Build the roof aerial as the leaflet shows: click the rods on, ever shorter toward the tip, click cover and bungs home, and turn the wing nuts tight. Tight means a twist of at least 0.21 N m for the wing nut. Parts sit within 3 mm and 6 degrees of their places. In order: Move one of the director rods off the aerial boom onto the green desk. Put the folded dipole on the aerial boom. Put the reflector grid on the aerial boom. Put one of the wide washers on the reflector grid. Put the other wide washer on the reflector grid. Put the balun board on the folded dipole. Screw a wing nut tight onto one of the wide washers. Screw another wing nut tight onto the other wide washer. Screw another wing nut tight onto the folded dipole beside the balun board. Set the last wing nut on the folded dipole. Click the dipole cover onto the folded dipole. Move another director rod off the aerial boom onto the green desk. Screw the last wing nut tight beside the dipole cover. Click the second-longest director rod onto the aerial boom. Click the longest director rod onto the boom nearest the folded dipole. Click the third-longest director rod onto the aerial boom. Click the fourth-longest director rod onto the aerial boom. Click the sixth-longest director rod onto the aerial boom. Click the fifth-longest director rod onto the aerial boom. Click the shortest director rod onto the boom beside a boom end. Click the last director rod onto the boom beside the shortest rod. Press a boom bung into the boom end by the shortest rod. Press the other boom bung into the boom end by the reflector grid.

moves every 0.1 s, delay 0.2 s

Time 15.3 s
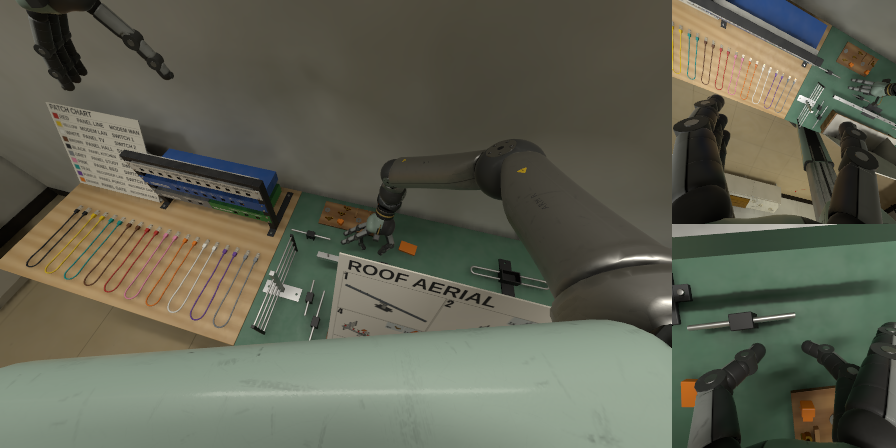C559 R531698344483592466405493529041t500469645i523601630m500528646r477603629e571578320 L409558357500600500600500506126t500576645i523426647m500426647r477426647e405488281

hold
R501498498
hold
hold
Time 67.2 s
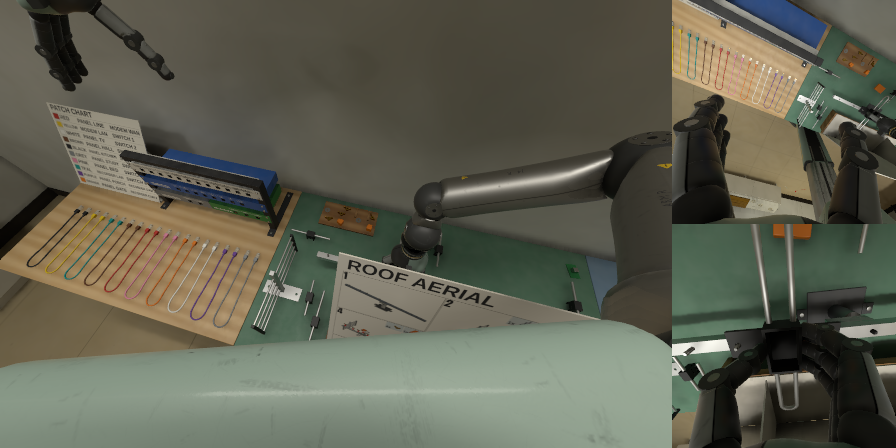C559 R548676316503600501596497472034t500474644i523525646m500525646r477525646e607566309 L409558357500600500600500506126t500576645i523426647m500426647r477426647e405488282

R500501499
R500501499500500501500
hold
R501500499
hold
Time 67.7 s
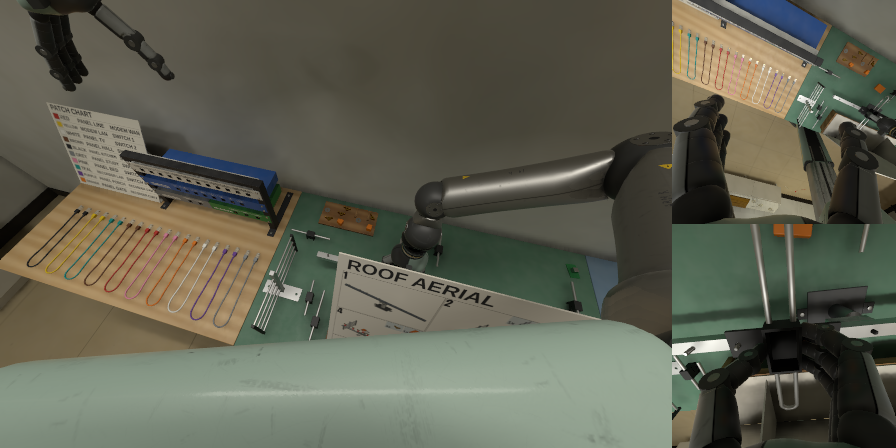C559 R548677316502600500596498472034t500474644i523525646m500525646r477525646e608566309 L409558357500600500600500506126t500576645i523426647m500426647r477426647e405488282

R500499499
hold
hold
hold
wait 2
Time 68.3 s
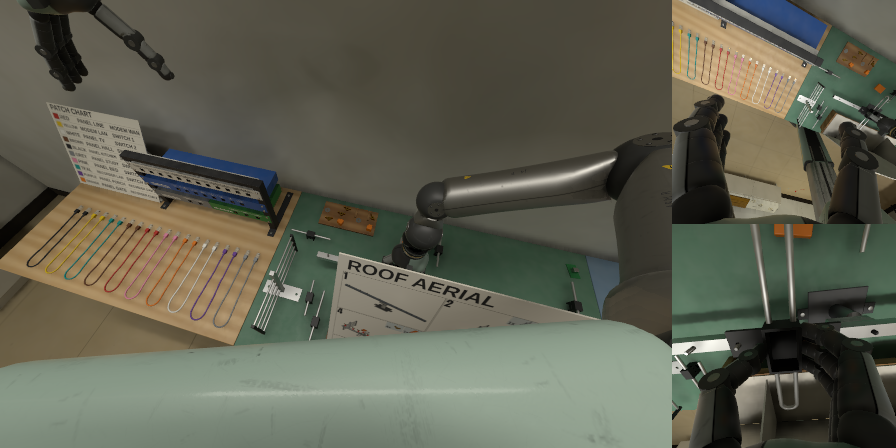C559 R548676316502600500596499472034t500474644i523525646m500525646r477525646e608566308 L409558357500600499600500506126t500576645i523426647m500426647r477426647e405488281

Li500497499r500497499
Li500489495r500489495
Li500482491r500482491
Li500481489r500481489
Li500485490r500485490
Li500489492r500489492
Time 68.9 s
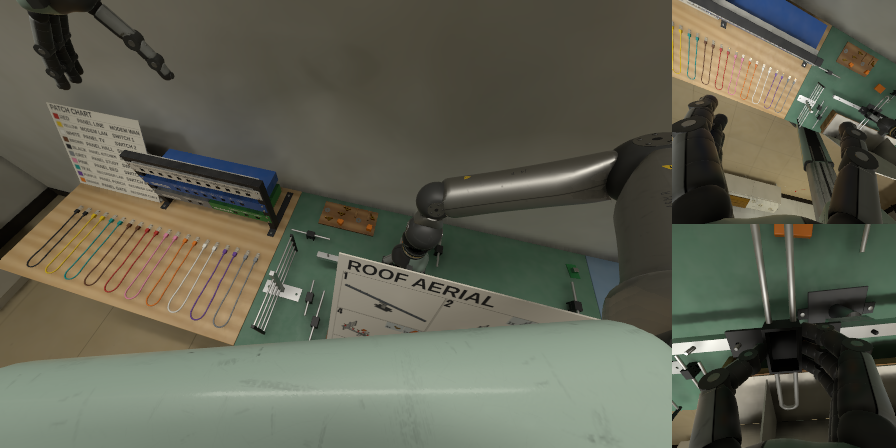C559 R548676316502600500596498472034t500474644i523525646m500525646r477525646e608566308 L409558357500600500600500506126t500576645i523417643m500426647r477417643e405488281

Li500491493r500491493
hold
Rt500528489i500482494m500484495r500482494
Rt500513496i500491498m500493498r500492498
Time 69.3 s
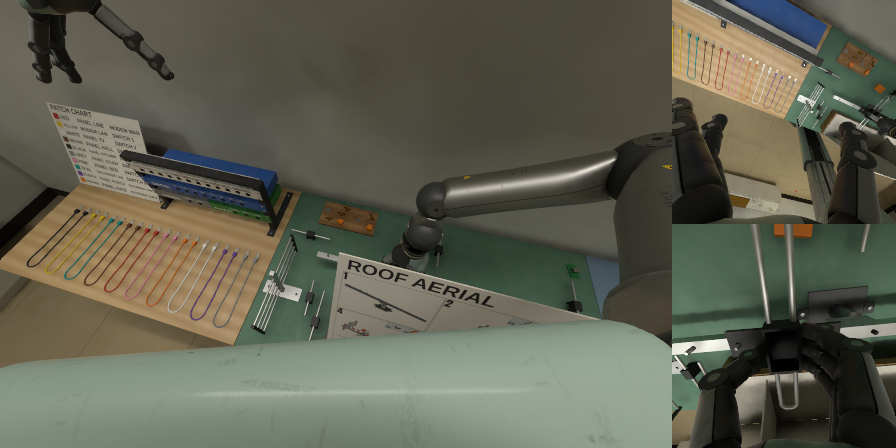C559 R548676316502600500596498472034t500474644i523525646m500525646r477525646e608566308 L409558357500600499600500506126t500576645i523400631m500426647r477400631e405488281

Rt500499500i500500501m500500501r500500501
R500498499i500501500m500501500r500501500
hold
Rt500500499i500501499m500501499r500501499
Rt500499500i500502500m500502500r500502500 Lt500499500m500501500
R500495499t500495500i500506500m500507500r500506500 L501502497t500496500m500504500
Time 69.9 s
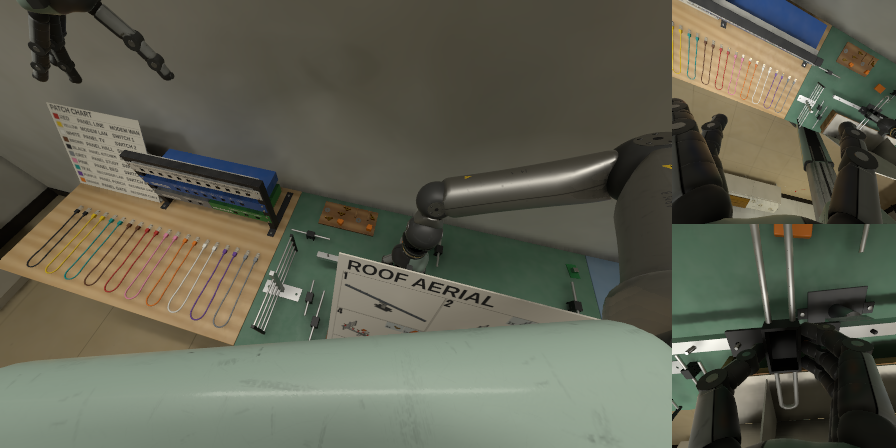C559 R548676316502600500596498472038t500471645i523526646m500526647r477527647e608565308 L409558357500600500600500506126t500576645i523398630m500426647r477398630e405488281

R500489499t500493500i500507500m500507500r500507500 L503505495t500493500m500508500
R506484499 L506510493t500490500m500510500e496500497
R515483500t500497500r500503500 L508514491t500489500m500510500e493500495
R527483502 L510519488500501500500t500491500m500510500
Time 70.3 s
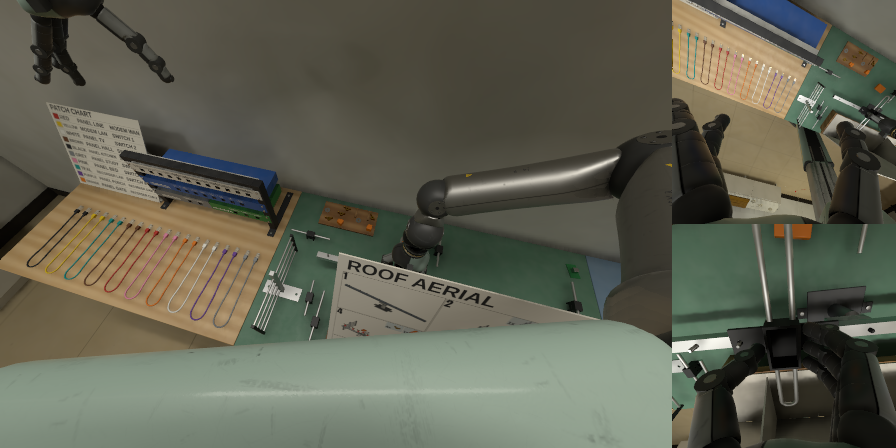C559 R548674316502600500596498472046t500468644i523531646m500531647r477531646e609564308 L409559357500600499600500506124t500572645i523398630m500430647r477398630e403488281

R538484504500500501500 L513524486t500492500m500511500
R543485504 L515529484500502500500t500494500m500511500
R547485505 L516531483500503501500t500494499m500511500
R548484505 L516532483500503501500t500494499m500511500
